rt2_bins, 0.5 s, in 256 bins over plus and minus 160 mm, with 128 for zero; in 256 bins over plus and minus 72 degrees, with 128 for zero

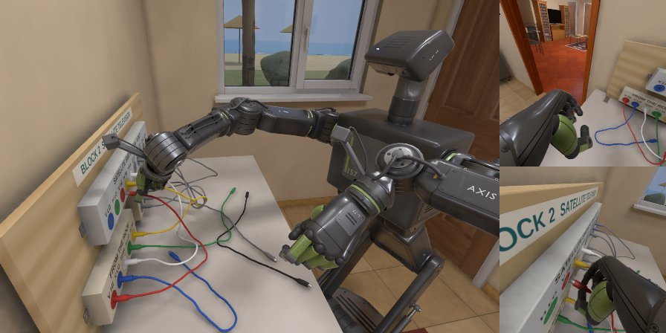R 665 -243 201, 41 -14 -90, -31 -95 1, 1, tips 18 35 106, 19 57 107, 6 45 63, -10 43 55, -22 42 50. L 467 118 256, 35 -54 -77, -84 -54 0, 10, tips 17 -29 107, 18 -65 108, 6 -44 74, -10 -40 66, -21 -39 60. Base. Camera 693 367 574, -45 -77 -45, -87 49 3

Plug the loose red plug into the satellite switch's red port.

0 127 127 124 126 129 136 255 128 128 128 128 128 128 128 128 128 128 128 128 128 128 128 128 128 128 128 128 128 229 128 128 128 128 128 128 128 128 128 128 128 128 128 128 128 128 128 128
